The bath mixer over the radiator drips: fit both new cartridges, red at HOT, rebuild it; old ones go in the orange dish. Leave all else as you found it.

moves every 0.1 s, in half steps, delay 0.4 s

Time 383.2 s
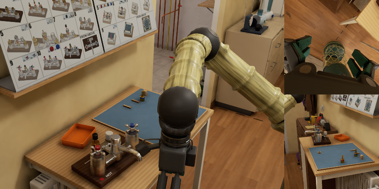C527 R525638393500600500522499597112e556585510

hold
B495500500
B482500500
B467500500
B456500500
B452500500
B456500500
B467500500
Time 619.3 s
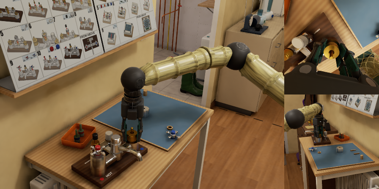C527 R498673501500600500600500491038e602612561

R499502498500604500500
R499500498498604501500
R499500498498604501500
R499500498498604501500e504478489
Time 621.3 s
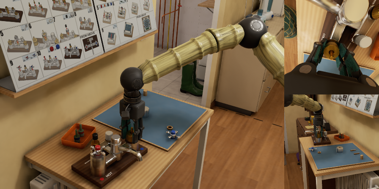C527 R498673501501600500417501555038e606582541

R500498500501426502500
R502500499500406500500
R499500498500398500500
R500500500500398500500
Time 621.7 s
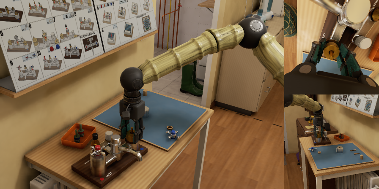C527 R498673500501600500413500549050e606583542

R502500499500398500500
R500500500500396500500
R499500498500396500500
R500500500500398500500
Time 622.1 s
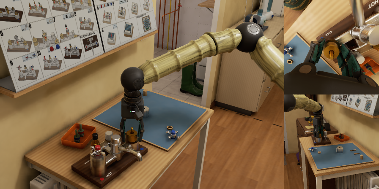C527 R498673501500600500401500485049e605589548

R500500500500396500500
R500500500500396500500e496536520
R501500497500396500500
R502500499500396500500
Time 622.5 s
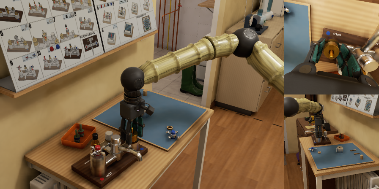C527 R498673501500600500441500419049e604597553

R500500500500396500500
R499500498500396500500
R499500498501398502500
R502500499501398502500
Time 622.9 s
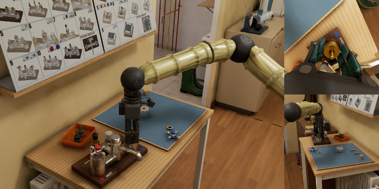C527 R498673501500600500516500401049e604604557

R502500499502396499500
R499500498502396499500
R499500498500396500500
R500498500500396500500
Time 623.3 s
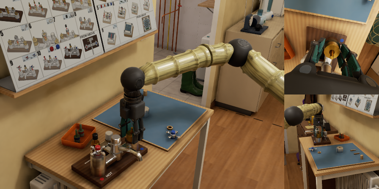C527 R498673501500600500582500442049e603609560

R500500500500396500500e494526507
R499502498502396499500
R500500500502396499500
R502498499500396500500
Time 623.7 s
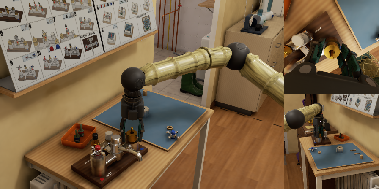C527 R498673501500600500599500517049e602614561

R502498499500396500500
R500500500500404500500
R499500498500440500500
hold
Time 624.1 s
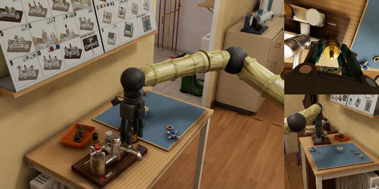C527 R498673501500600500557500582049e601618562

hold
R500500500500500500500
R500500500
hold
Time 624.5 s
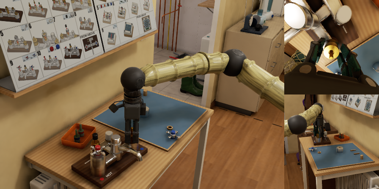C527 R498673501500600500495500600049e601621563

R501498497500504500479
R501500497500524500500
R499502498500548500500e500498500
R499502498500574500500
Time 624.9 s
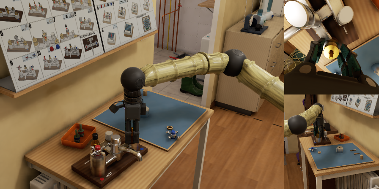C527 R498673501500600500494500600049e601621563

R500502500500592500500
R500502500500600500500
R500502500500604500500
R499502498500604500500
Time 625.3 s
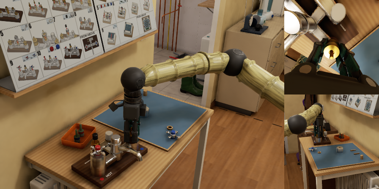C527 R498673501500600500520500598038e601621563

R499502498500602500500
R499502498500602500500e502486495
R499502498500604500500
R499502498500604500500
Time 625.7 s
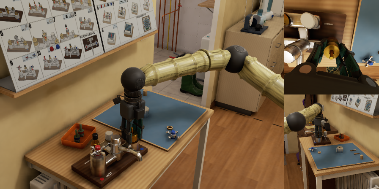C527 R498673501500600500582500557038e601617562

R499502498498602501500
R499502498498604501500
R500502500498604501500
R499502498500604500500
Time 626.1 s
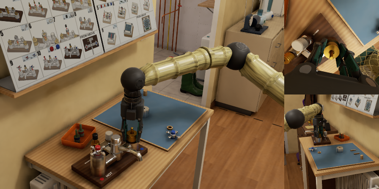C527 R498673501500600500598500482038e602613561

R499502498500604500500
R499502498500602500500
R499500498500602500500
R499500498498604501500e504480489
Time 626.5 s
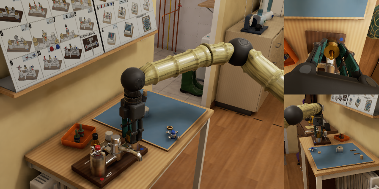C527 R498673501500600500557500418038e603608559

R499500498498598501500
R499500498498572501500
R499500498498544501500
R499500498498532501500
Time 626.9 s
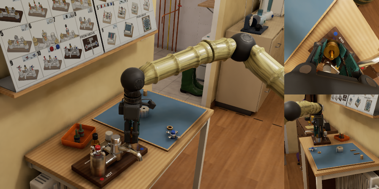C527 R498673501500600500482500402038e604602556

R499500498500530500500
R499500498500530500500
R499500498501530502500
R499500498501530502500
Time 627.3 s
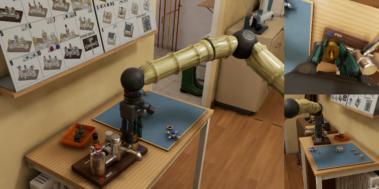C527 R498673501500600500439500421038e604598553

R499500498498530501500
R499500498498530501500
R499500498500530500500
R499500498500530500500
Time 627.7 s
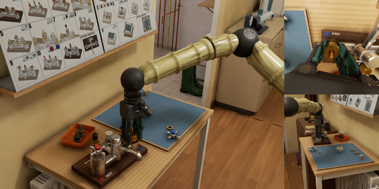C527 R498673501500600500422501438038e605596552

R499500498500528500500
R499500498500494500500
hold
hold
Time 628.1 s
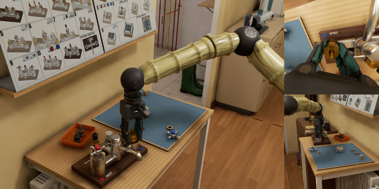C527 R498673501500600500410501457038e605594551

hold
hold
R499500498500506500500
R499500498499516503500
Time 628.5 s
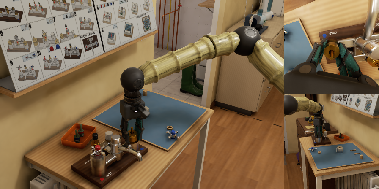C527 R498673501501600500409501458038e605593550

R499500498499524503500
R499500498499524503500
R499500498499518503500
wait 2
R499498498500504500538
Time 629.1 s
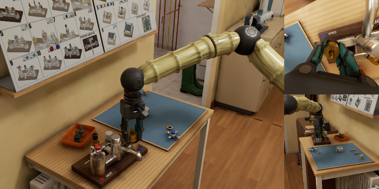C527 R498673501500600500406501466038e605592550

R499496498
R499486498
R501474502498496501500
R502456510498468501500
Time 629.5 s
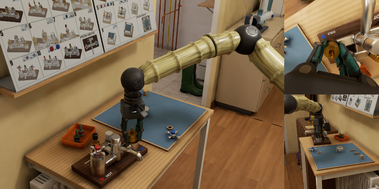C527 R498673501500600500404500471038e605592549

R505442520500438500500
R505434535502420499500
R507440550500414500500
R511464563500414500500
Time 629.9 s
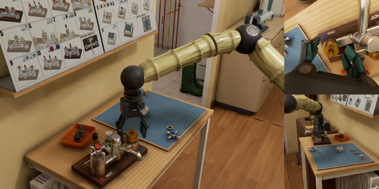C527 R498670501500600500404500471076e606591549

R512488576500414500500
R511504578502412499500
R513514578502412499500
R513516578501412502500
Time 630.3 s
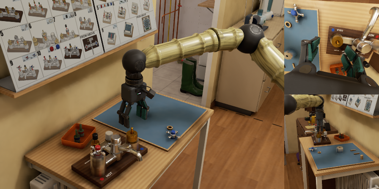C527 R499657508500600500434500425076e610592555

R514518579500414500500
R514516579502414499500
R513518578502412499500
R512518576500412500500
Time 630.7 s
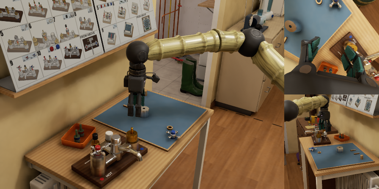C527 R501657525500600500495500400076e615600564

R513518578500412500500
R513520578503414501500
R512520576503414501500
R511530569502412499500
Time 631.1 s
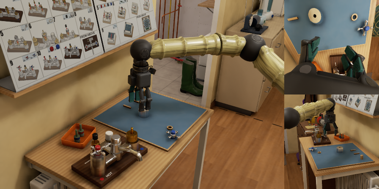C527 R504661542500600500557500418076e621608573

R511540559500420500500e514538522
R506542537500446500500e510534517
R503536512502474499500
R501520497503490501500
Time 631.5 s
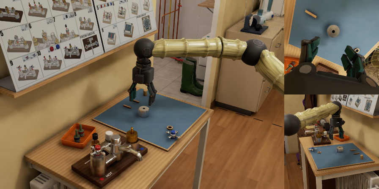C527 R507665560500600500596500471076e626615579

hold
R500498500500500500500
hold
R499500498
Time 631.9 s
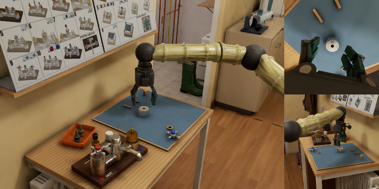C527 R508674569500600500599500513076e628622582

hold
hold
hold
R502512499
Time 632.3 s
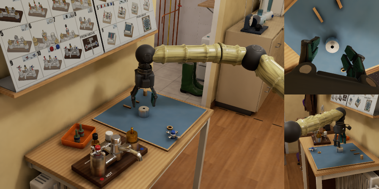C527 R508675569500600500599500514076e628622582

R505524498
R504534498
R502538499
R501532497
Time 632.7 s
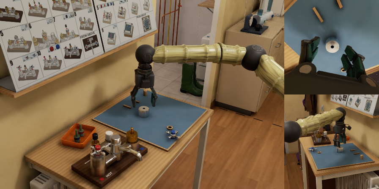C527 R508675568500600500599500514076e628622582

R501522497
R501510497
hold
hold
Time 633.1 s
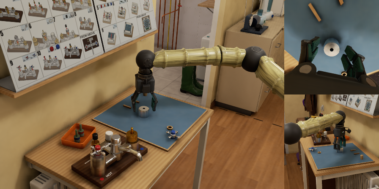C527 R509682569500600500599500514076e629625583

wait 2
R499498498500502500460
R499498498500502500460
R500500500500500500460
R500500500500498500460
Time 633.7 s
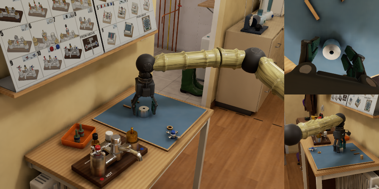C527 R509685568500600500599500514076e629626584

R500500500500500500490
R499500498500500500490
R500490496500500500490
R499472492
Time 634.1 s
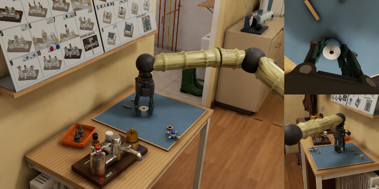C527 R509685568500600500599500513050e629626584

R497456473
R491446445
R487444422
R486448410
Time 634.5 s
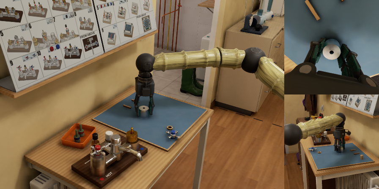C527 R509684568500600500599500514049e629625584

R485454404
R483456403
R483454403
R484454402e463478466
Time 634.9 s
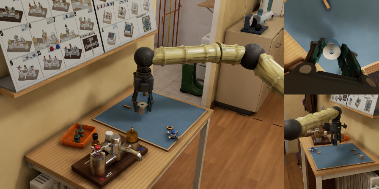C527 R507673555500600500599500514049e626620580

R484454402e464476464
R484456402
R484458402
R484462400
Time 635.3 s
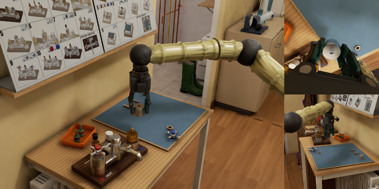C527 R503663534500600500599500514049e618613573

R485490413
R488532435
R494556463
R499554487
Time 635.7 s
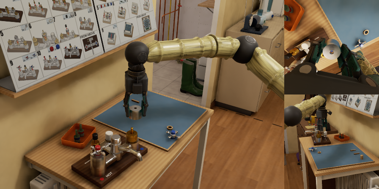C527 R500654513500600500599500514049e610607564

R501534497
R502514499
R500502500
hold
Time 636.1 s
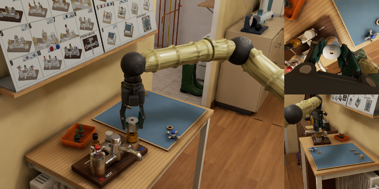C527 R498660500500600500599500514049e604606558

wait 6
R500502500
R501506497
R501510497
R500510500
R500510500
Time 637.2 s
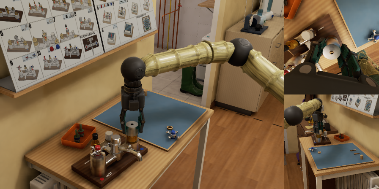C527 R498664501500600500599500514049e603608559

R500510500
R499510498
R499510498
R502510499
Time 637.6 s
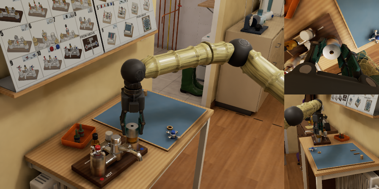C527 R498666500500600500599500514049e603609559

R502510499
R500510500
R499510498
R501510497
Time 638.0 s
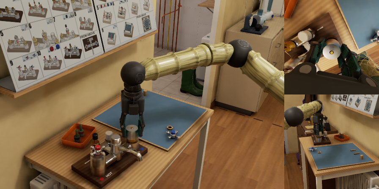C527 R498668500500600500599500514049e603610560

R501510497
R500508500
hold
hold
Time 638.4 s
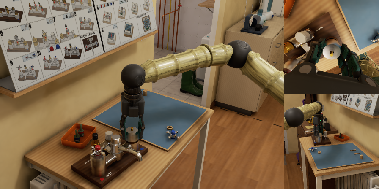C527 R498670501500600500599500514049e603611560

R501500497500500500522
R501496497
R499486498
R500474500
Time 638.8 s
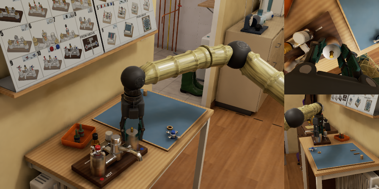C527 R498672501500600500599500514049e603611560

R504452500
R511434506
R532432518500502500500
R556446532
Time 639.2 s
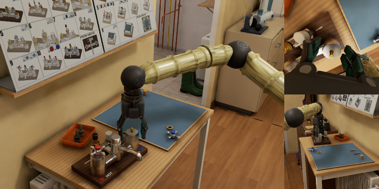C527 R498671500500600500599500514071e603611560

R575476545500502500500
R583506548
R586526549e574526563
R583536548
